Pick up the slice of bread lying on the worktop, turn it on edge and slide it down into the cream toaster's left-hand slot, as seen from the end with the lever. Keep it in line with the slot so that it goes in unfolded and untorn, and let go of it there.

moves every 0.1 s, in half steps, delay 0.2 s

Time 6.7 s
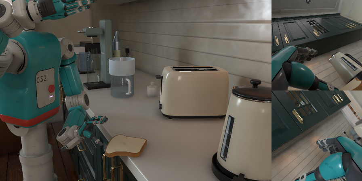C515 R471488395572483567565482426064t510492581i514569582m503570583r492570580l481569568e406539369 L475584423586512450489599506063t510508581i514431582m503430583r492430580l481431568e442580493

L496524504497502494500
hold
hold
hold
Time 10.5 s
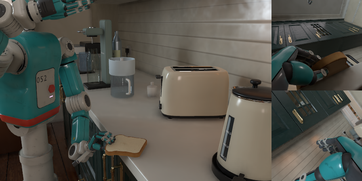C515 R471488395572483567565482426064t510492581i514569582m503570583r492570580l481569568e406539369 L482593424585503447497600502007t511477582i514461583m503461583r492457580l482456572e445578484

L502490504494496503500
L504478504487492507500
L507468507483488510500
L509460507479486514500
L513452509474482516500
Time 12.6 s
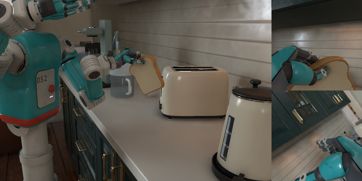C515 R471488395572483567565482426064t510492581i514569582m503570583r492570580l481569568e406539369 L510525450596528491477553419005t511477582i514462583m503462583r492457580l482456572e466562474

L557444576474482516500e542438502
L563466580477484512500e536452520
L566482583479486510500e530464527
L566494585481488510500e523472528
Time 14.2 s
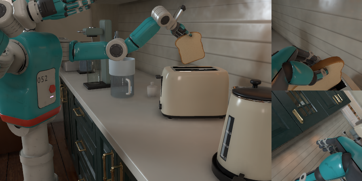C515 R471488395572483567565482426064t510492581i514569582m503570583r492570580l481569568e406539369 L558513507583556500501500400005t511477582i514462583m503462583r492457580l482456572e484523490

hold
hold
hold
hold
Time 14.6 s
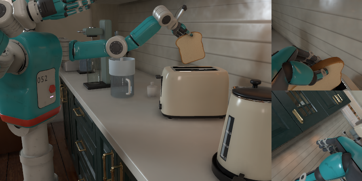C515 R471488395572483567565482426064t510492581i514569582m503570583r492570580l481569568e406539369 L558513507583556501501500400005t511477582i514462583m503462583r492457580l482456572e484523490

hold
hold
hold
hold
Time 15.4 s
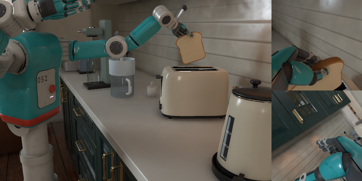C515 R471488395572483567565482426064t510492581i514569582m503570583r492570580l481569568e406539369 L558513507583556501501500400005t511477582i514462583m503462583r492457580l482456572e484523490

hold
hold
hold
hold
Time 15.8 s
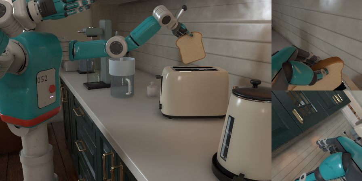C515 R471488395572483567565482426064t510492581i514569582m503570583r492570580l481569568e406539369 L558513507583556501501500400005t511477582i514462583m503462583r492457580l482456572e484523490

hold
hold
hold
hold
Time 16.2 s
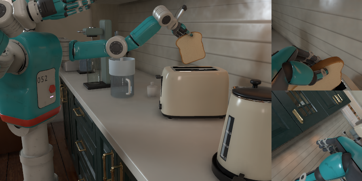C515 R471488395572483567565482426064t510492581i514569582m503570583r492570580l481569568e406539369 L558513507583556501501500400005t511477582i514462583m503462583r492457580l482456572e484523490

hold
hold
L496508504502500500500
L495518506504502500500
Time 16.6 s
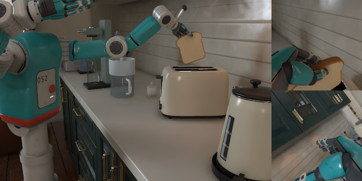C515 R471488395572483567565482426064t510492581i514569582m503570583r492570580l481569568e406539369 L558513507583556501501500400005t511477582i514462583m503462583r492457580l482456572e484523490

L495524506504502500500
L496528504
L496532502
L496536502
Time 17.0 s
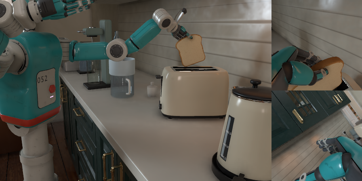C515 R471488395572483567565482426064t510492581i514569582m503570583r492570580l481569568e406539369 L558516507583556501500502400005t511477582i514462583m503462583r492457580l482456572e484528490

L496540502
L496542502
L496542502
L496540502
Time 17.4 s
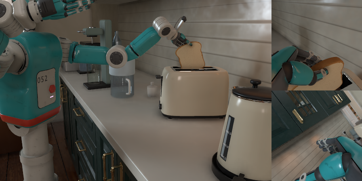C515 R471488395572483567565482426064t510492581i514569582m503570583r492570580l481569568e406539369 L558523507583556501500502400005t511477582i514462583m503462583r492457580l482456572e483533491

L496534502
L496524502
L496512502
hold
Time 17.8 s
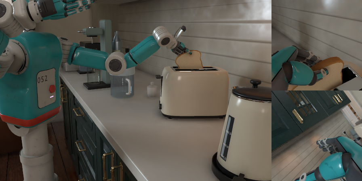C515 R471488395572483567565482426064t510492581i514569582m503570583r492570580l481569568e406539369 L558532507583556501500502400005t511477582i514462583m503462583r492457580l482456572e482539491

hold
hold
hold
hold
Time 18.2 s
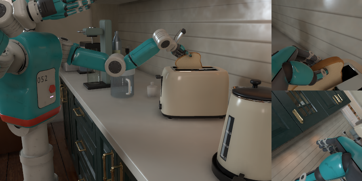C515 R471488395572483567565482426064t510492581i514569582m503570583r492570580l481569568e406539369 L558533507583556501500502400005t511477582i514462583m503462583r492457580l482456572e482541491

L492498499
hold
hold
hold
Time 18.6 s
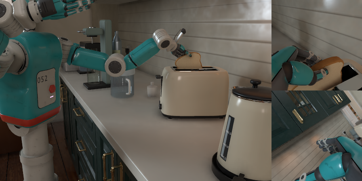C515 R471488395572483567565482426064t510492581i514569582m503570583r492570580l481569568e406539369 L558533507583556501500502400005t511477582i514462583m503462583r492457580l482456572e482541491

hold
hold
Lt499504500i500495500m500495500l500499500
Lt499518500i500483500m500486500r500488500l500488500
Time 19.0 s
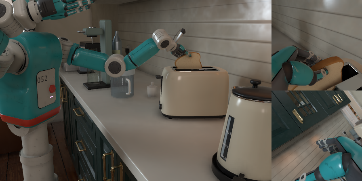C515 R471488395572483567565482426064t510492581i514569582m503570583r492570580l481569568e406539369 L557533507583556501500502400005t511477582i514462583m503462583r492457580l482456572e482541491

Lt499526499i500478500m500478500r500482500l499484499
L496500502t500519500l500487499
Lt500509499l501494499
Lt500501500
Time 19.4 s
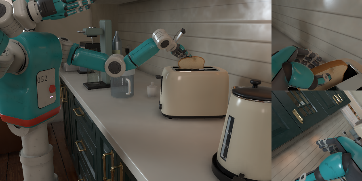C515 R471488395572483567565482426064t510492581i514569582m503570583r492570580l481569568e406539369 L557533507583556501500502400040t510495583i514444583m503446583r492444581l481443572e482541491

Ll501499500
Ll500498499
L494496501
L488478501
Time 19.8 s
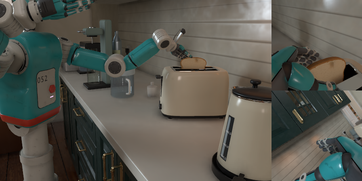C515 R471488395572483567565482426064t510492581i514569582m503570583r492570580l481569568e406539369 L557533507583556501500502400050t510500582i514439583m503439583r492439581l482440572e482541491

L480456502
L464442502
L448436501
L432438499
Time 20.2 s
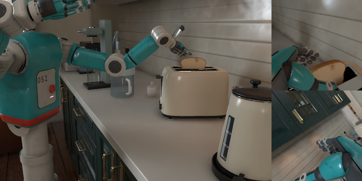C515 R471488395572483567565482426064t510492581i514569582m503570583r492570580l481569568e406539369 L555527507583556501500502400050t510499582i514439583m503439583r492439580l482440572e482540491

L422444500
L428456501
L446468501
L470482501
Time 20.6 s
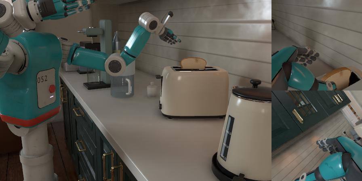C515 R471488395572483567565482426064t510492581i514569582m503570583r492570580l481569568e406539369 L541515507583556501500502400050t510499582i514439583m503439583r492439580l482440572e482540490

hold
hold
L498500502
hold
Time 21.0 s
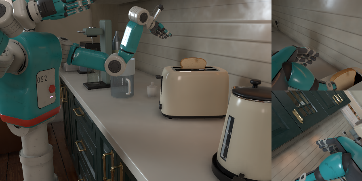C515 R471488395572483567565482426064t510492581i514569582m503570583r492570580l481569568e406539369 L536512506583556501500502400050t510499582i514439583m503439583r492439580l482440572e482540490

hold
hold
hold
hold
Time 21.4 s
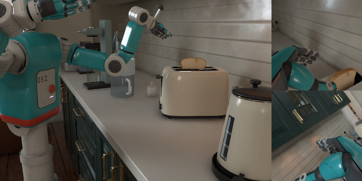C515 R471488395572483567565482426064t510492581i514569582m503570583r492570580l481569568e406539369 L536512506583556501500502400050t510499582i514439583m503439583r492439580l482440572e482540490

hold
hold
hold
hold
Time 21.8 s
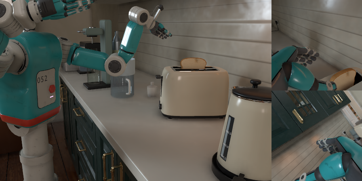C515 R471488395572483567565482426064t510492581i514569582m503570583r492570580l481569568e406539369 L536512506583556501500502400050t510499582i514439583m503439583r492439580l482440572e482540490

done
